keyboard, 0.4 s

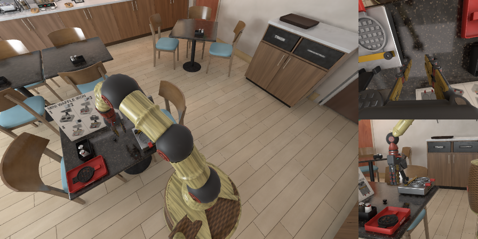R -423 845 501, 0 100 -1, -90 0 -44, 40. Camera 1732, 0 81 59, 100 0 0

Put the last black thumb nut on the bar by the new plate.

> a78 f40 w4 q35
